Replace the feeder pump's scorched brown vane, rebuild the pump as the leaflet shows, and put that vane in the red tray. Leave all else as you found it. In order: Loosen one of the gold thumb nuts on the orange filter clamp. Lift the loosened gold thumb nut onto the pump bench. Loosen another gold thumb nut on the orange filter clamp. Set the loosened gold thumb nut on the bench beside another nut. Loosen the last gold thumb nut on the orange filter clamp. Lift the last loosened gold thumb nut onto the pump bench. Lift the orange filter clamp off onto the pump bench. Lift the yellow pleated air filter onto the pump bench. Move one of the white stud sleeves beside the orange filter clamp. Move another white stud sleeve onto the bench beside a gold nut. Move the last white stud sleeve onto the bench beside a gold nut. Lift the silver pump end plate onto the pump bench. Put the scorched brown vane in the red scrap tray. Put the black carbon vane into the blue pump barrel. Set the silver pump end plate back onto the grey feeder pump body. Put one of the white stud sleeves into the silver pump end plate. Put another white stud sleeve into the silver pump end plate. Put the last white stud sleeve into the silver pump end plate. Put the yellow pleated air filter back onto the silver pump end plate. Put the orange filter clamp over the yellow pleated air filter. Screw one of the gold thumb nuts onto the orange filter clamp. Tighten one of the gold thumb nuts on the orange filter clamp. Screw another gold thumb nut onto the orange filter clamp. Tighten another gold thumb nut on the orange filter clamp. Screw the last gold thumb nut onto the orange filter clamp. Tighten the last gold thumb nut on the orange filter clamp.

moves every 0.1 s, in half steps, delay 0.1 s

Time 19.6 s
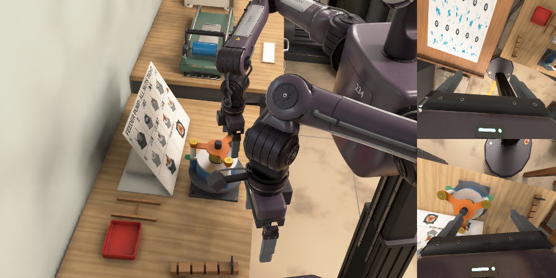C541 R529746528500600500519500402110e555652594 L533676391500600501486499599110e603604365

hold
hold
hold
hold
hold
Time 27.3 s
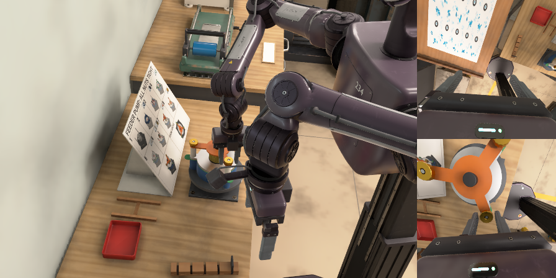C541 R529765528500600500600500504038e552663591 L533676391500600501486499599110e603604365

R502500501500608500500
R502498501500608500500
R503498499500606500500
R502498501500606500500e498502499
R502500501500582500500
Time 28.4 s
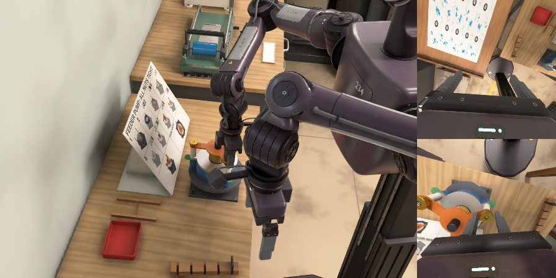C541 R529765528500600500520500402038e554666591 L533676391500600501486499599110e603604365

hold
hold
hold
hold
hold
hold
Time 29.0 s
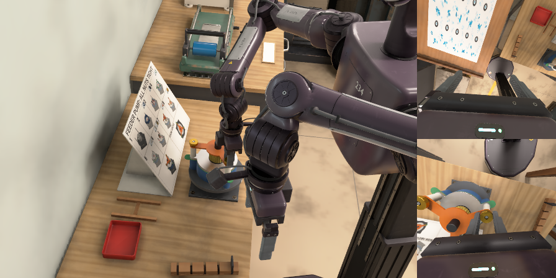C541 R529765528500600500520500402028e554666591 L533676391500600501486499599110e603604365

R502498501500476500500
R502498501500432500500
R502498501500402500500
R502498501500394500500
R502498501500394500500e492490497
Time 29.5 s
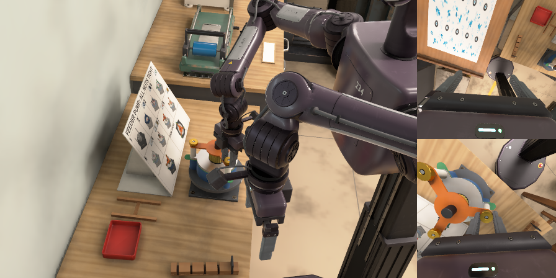C541 R529765528500600500569500427028e553666591 L533676391500600501486499599110e603604365

R502498501500394500500
R502498501500392500500
R502498501498392499500e493492496
R502498501498394499500
R502498501500394500500
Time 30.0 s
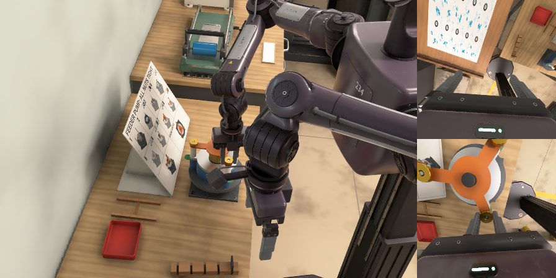C541 R529765528500600500598500521028e552664591 L533676391500600501486499599110e603604365

R502498501500394500500e490488493
R502498501500392500500
R502498501500392500500
R502498501500392500500
R502498501500392500500e491488496
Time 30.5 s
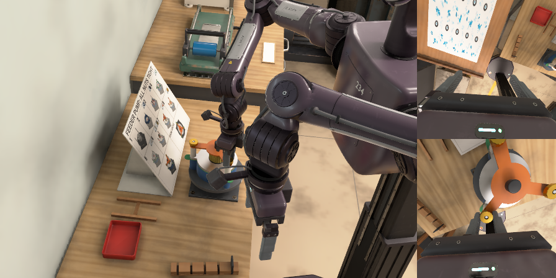C541 R529765528501600500532500595028e551661590 L533676391500600501486499599110e603604365

R502498501500394500500
R502498501500394500500
R502498501498392499500
R502498501498392499500e492486494
R502498501498394499500
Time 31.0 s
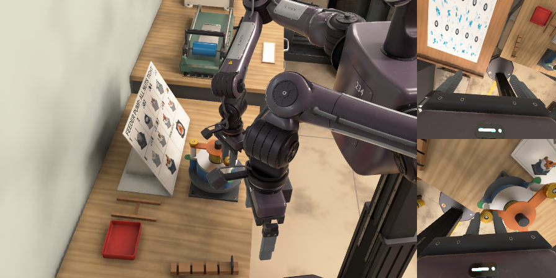C541 R529765528500600501435500576028e549659589 L533676391500600501486499599110e603604365

R502498501500394500500
R502498501500394500500
R502498501498392499500e492484494
R502498501498392499500
R502498501500418500500
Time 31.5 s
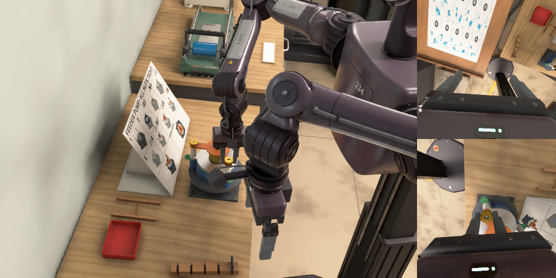C541 R529765528500600500401500483028e548655587 L533676391500600501486499599110e603604365

R502498501500462500500
R502498501500490500500
hold
hold
R502498501500500500514
R502498501500500500510
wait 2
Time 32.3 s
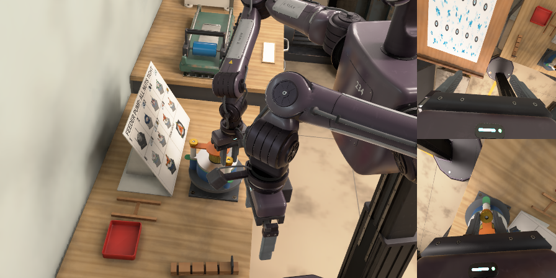C541 R529765528500600500410500457028e547654587 L533676391500600501486499599110e603604365

hold
hold
R503498499500526500500
R503498499500568500500
R502500501500598500500e501510498
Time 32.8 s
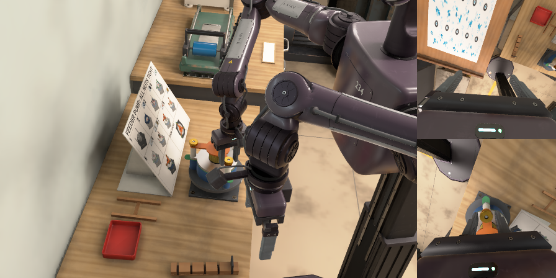C541 R529765528500600500407500464038e547655587 L533676391500600501486499599110e603604365

R502500501500606500500
R503500499500606500500
R503498499500608500500
R503498502500608500500e503508499
R502500501500606500500
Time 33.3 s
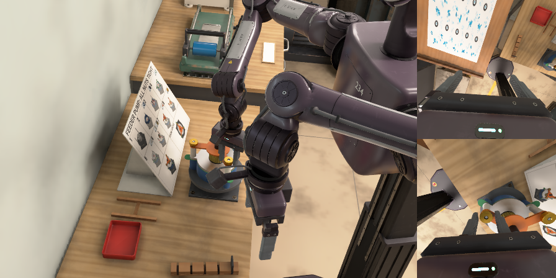C541 R529765528500600500419500558038e549658589 L533676391500600501486499599110e603604365

R503500499500606500500
R503498499500608500500
R503498499500608500500
R503500499500606500500e500504500
R502500501501606498500
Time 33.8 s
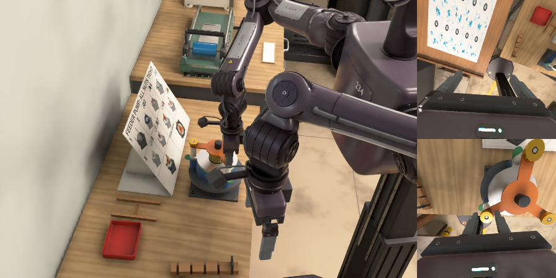C541 R529765528500600499509501600038e551661590 L533676391500600501486499599110e603604365

R502498501501606498500
R503498499502606501500
R503498499502608501500
R502500501500608500500e502506501
R502500501500606500500
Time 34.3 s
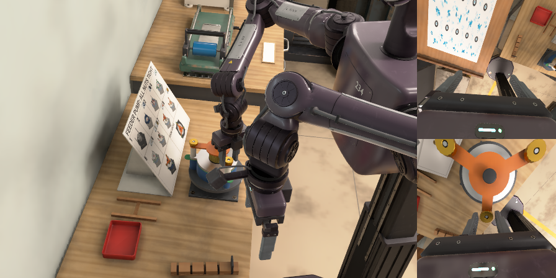C541 R529765528500600500590500544038e552663590 L533676391500600501486499599110e603604365

R502498501500606500500
R502498501500608500500
R503500499500608500500e498504499
R503500499500606500500
R501498498500606500500
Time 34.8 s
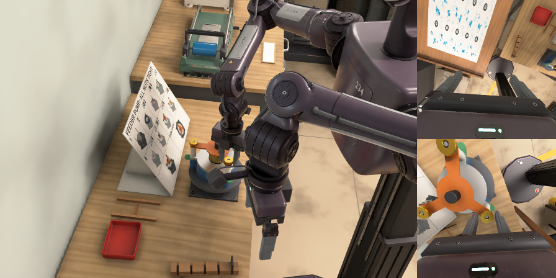C541 R529765528500600500583500445038e553665591 L533676391500600501486499599110e603604365

R503498499500606500500
R502498501500582500500
R502500501500540500500
hold
hold
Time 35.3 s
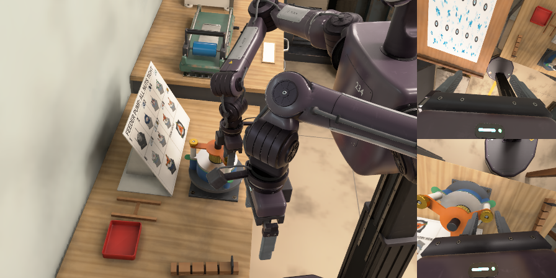C541 R529765528500600500520500402038e554667591 L533676391500600501486499599110e603604365

hold
R503498499500500500462
hold
hold
hold
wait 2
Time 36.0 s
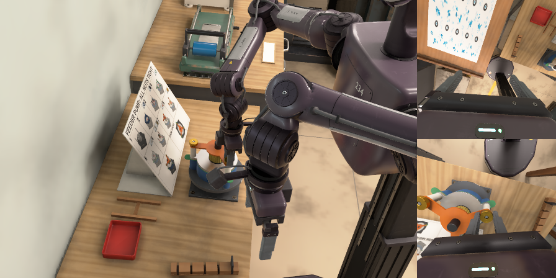C541 R529765528500600500520500402028e554667591 L533676391500600501486499599110e603604365

R502498501500474500500
R502498501500430500500e492488497
R502498501500402500500
R502498501500396500500
R502498501500394500500
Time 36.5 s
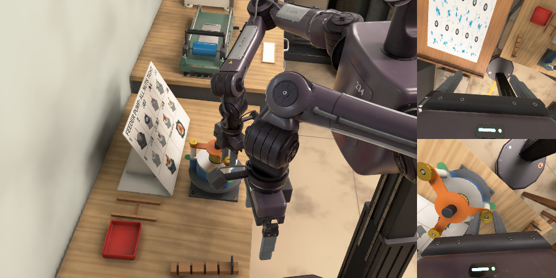C541 R529765528500600500568500427028e553665591 L533676391500600501486499599110e603604365

R502498501500392500500
R502498501500392500500e492490494
R502498501500394500500
R502498501500394500500
R502498501500392500500
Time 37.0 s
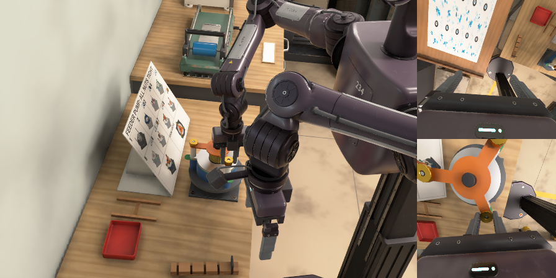C541 R529765528500600500598500521028e552663591 L533676391500600501486499599110e603604365

R502498501500392500500e490490493
R502498501500392500500
R502498501500392500500
R502498501500394500500e490488493
R502498501500394500500
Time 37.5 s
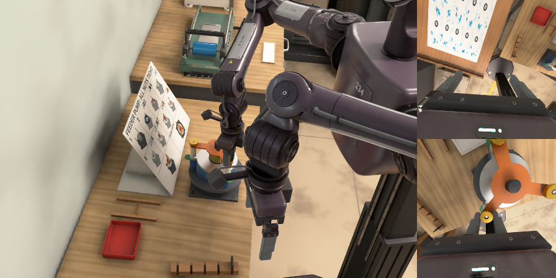C541 R529765528500600500531500595028e551661590 L533676391500600501486499599110e603604365

R502498501500394500500
R502498501500392500500
R502498501500392500500e490486493
R502498501500394500500
R502498501500394500500
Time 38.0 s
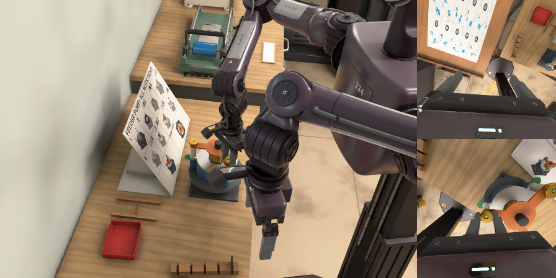C541 R529765528500600500435500576028e549658589 L533676391500600501486499599110e603604365

R502498501500394500500
R502498501500394500500
R502498501500392500500e489486488
R502498501500392500500
R502498501500418500500
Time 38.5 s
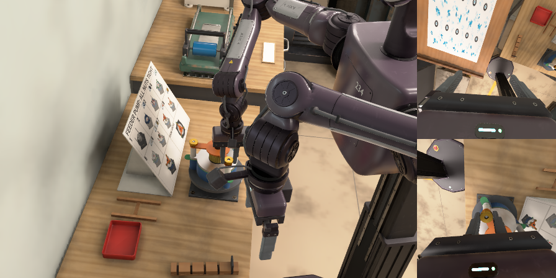C541 R529765528500600500402500483028e548655588 L533676391500600501486499599110e603604365

R502498501500462500500
hold
hold
R502498501500500500514
R502498501500500500510
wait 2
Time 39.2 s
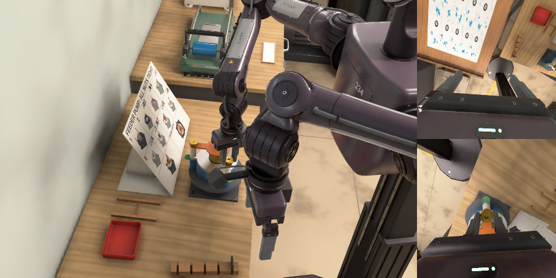C541 R529765528500600500410500457028e547654587 L533676391500600501486499599110e603604365

hold
hold
R503500499500508500500
R503500499500546500500
R503500499500586500500
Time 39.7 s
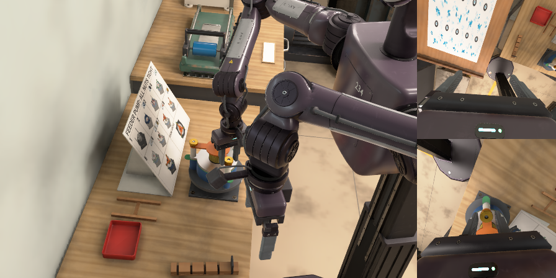C541 R529765528500600500409500459038e547654587 L533676391500600501486499599110e603604365

R502500501500604500500e502508504
R502498501500606500500
R503498499500606500500
R503500499500608500500
R503500499500608500500e502508501
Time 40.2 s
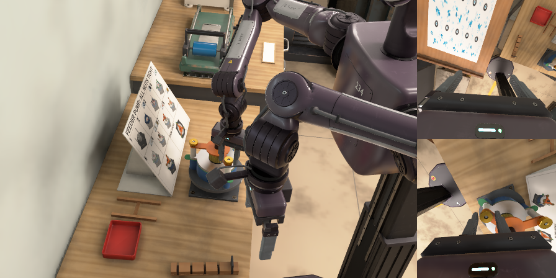C541 R529765528500600500413500549038e549657588 L533676391500600501486499599110e603604365

R502498501500606500500
R502498501500606500500
R503500499500606500500
R503500499500608500500e499506497
R502498501500608500500
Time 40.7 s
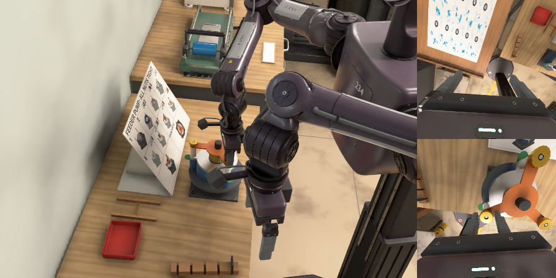C541 R529765528500600500498500600038e551660590 L533676391500600501486499599110e603604365

R500498500502606501500
R503500499501606498500
R503498499500606500500
R503498499500608500500e501508498
R502498501500608500500
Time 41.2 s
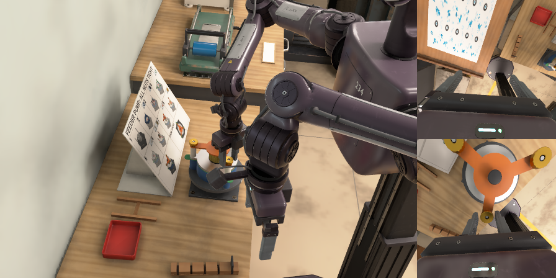C541 R529765528500600500585500553038e552663590 L533676391500600501486499599110e603604365

R502500501500606500500
R504500501500606500500e501508498
R503498499500608500500
R500498500500608500500
R502500501500606500500e499506497
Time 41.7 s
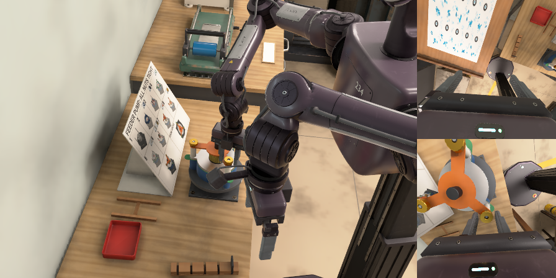C541 R529765528500600499589500454038e553665591 L533676391500600501486499599110e603604365

R503500499500606500500
R503498499500600500500
R503498502500560500500
R502498501500520500500
hold
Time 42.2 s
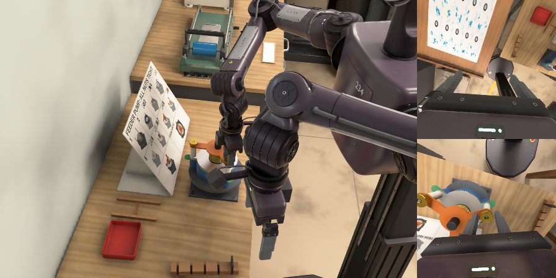C541 R529765528499600500521500402038e554666591 L533676391500600501486499599110e603604365

hold
R503500499500500500462
hold
hold
R502498501
hold
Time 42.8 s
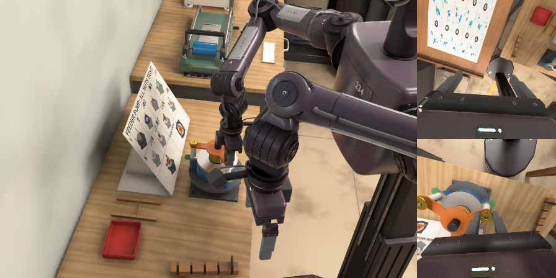C541 R529765528500600500520500402028e554667591 L533676391500600501486499599110e603604365

hold
R502498501500492500500
R502498501500454500500
R502498501500414500500e492490497
R502498501500396500500
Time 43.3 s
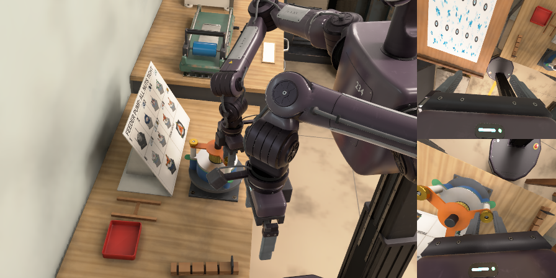C541 R529765528500600500535500406028e554666591 L533676391500600501486499599110e603604365

R502498501500392500500
R502498501500392500500
R502498501500394500500e492492494
R502498501500394500500
R502498501500392500500
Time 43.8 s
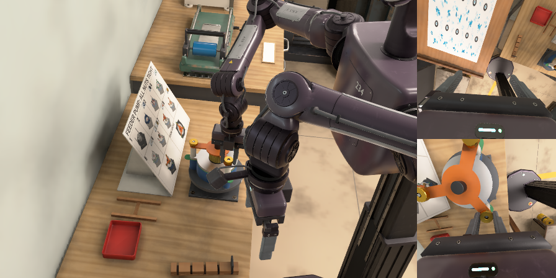C541 R529765528500600500600500490028e553664591 L533676391500600501486499599110e603604365

R502498501500392500500e490488493
R502498501500394500500
R502498501500394500500
R502498501500392500500
R502498501500392500500
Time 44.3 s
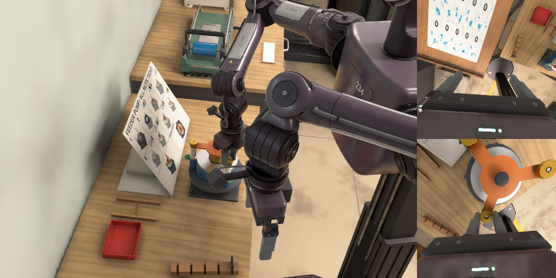C541 R529765528500600500559500581028e551662590 L533676391500600501486499599110e603604365

R502498501500394500500e490488493
R502498501500392500500
R502498501500392500500
R502498501500394500500
R502498501500394500500e490486493
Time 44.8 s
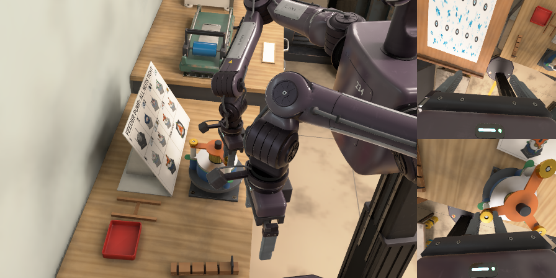C541 R529765528500600500461500592028e550659589 L533676391500600501486499599110e603604365

R502498501500392500500
R502498501500392500500
R502498501500394500500
R502498501500394500500e489486488
R503498499500392500500
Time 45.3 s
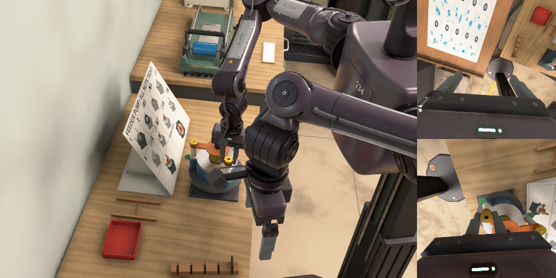C541 R529765528500600501401500514028e548657588 L533676391500600501486499599110e603604365

R503498499500400500500
R502492501500440500500
R502488501500480500500
hold
hold
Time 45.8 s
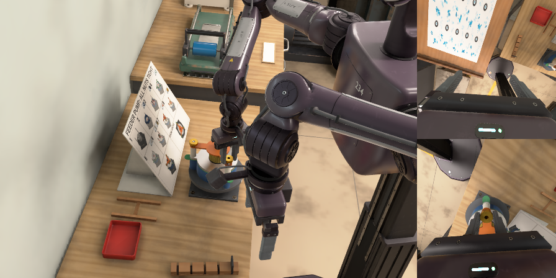C541 R529763528500600501410500457028e547654588 L533676391500600501486499599110e603604365

R502498501
hold
R503494499
R503480499
R502466497500502500500
R502464487500518500500
R500470474500538500500
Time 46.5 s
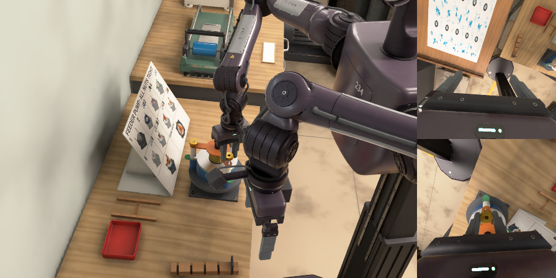C541 R529759528500600500409500458028e548652588 L533676391500600501486499599110e603604365

R501492462501562498500
R500514452500582500500e461514462
R500530450500590500500e459520453
R500540450500594500500
R500548450499596502500
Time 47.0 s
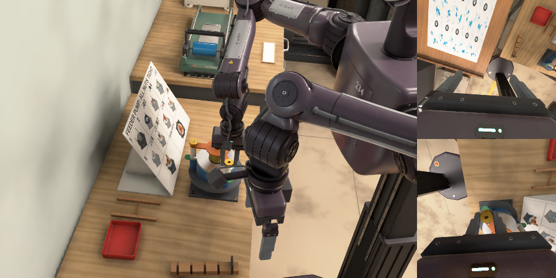C541 R528760517501600501402500519028e541655580 L533676391500600501486499599110e603604365

R502552451499596502500
R502560451500594500500
R502570451500594500500
R500578452499592502500
R499586454501584503500
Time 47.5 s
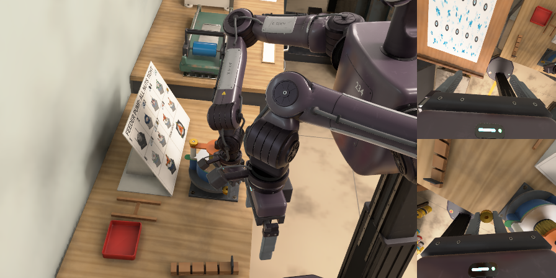C541 R528776503501600500456500590028e534670567 L533676391500600501486499599110e603604365

R501590462500568500500
R502590472499550502500e509558451
R501578484499526502500
R500562493499508502500
R500542500499502502500
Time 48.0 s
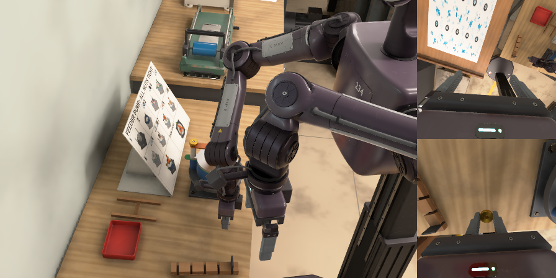C541 R527801493501600500510500599028e536687553 L533676391500600501486499599110e603604365

R501524503
R501510503
hold
hold
R503500502500500500516
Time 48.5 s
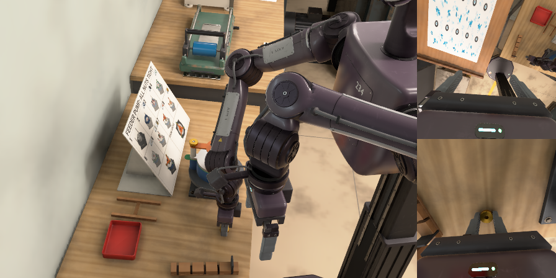C541 R527807493500600500511500599028e537690551 L533676391500600501486499599110e603604365

hold
hold
hold
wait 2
R501488503
R499472502
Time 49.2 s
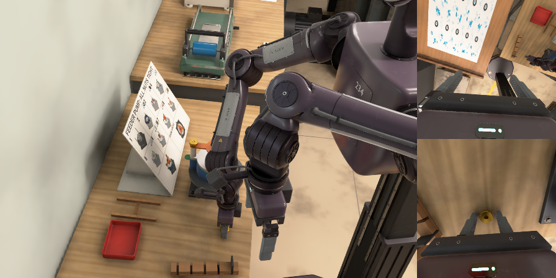C541 R528807493500600500511500599044e537691551 L533676391500600501486499599110e603604365

R497448505500504500500
R497424512500510500500
R491414525500526500500
R483412539500552500500
R478418551501574498500e510464557
